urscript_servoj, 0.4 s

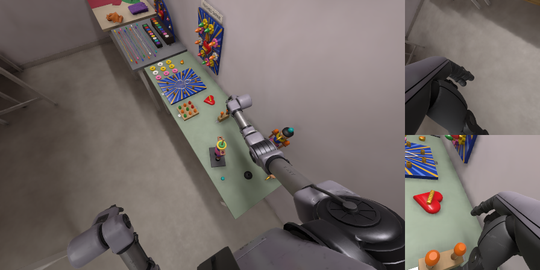R joints 31 17 48 5 -44 35, 634 -467 144, 12 17 -98, 79 -61 -1, 71, tips 15 -12 123, 26 105 125, 5 43 74, -11 40 66, -27 38 59. L joints -15 3 140 -10 -108 -12, 276 329 274, -34 28 -90, -93 1 36, 96, tips 15 12 123, 26 -105 124, 5 -106 125, -16 -106 122, -40 -102 103. Torso joints 625. Base. Head -28 66. Camera 213 -28 935, 36 -19 -91, -47 -88 0
servoj([0.5439, 0.2912, 0.8413, 0.0809, -0.7624, 0.6176]) # right
rq_move(66) # right
set_thumb([0.015, -0.012, 0.123]) # right
set_index([0.026, 0.105, 0.125]) # right
set_middle([0.005, 0.043, 0.074]) # right
set_ring([-0.011, 0.040, 0.066]) # right
set_little([-0.027, 0.038, 0.059]) # right
servoj([-0.2571, 0.0517, 2.4353, -0.1778, -1.8808, -0.2096]) # left
rq_move(0) # left
set_thumb([0.015, 0.012, 0.123]) # left
set_index([0.026, -0.105, 0.124]) # left
set_middle([0.005, -0.106, 0.125]) # left
set_ring([-0.016, -0.106, 0.122]) # left
set_little([-0.040, -0.102, 0.103]) # left
set_torso([0.625])
set_base([0.000, 0.000, 0.0000])
set_head([-0.4870, 1.1502])

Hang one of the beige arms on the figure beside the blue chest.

servoj([0.5480, 0.2853, 0.8093, 0.0670, -0.7356, 0.6315]) # right
rq_move(110) # right
set_thumb([0.015, 0.002, 0.124]) # right
set_index([0.025, 0.096, 0.126]) # right
set_little([-0.027, 0.037, 0.059]) # right
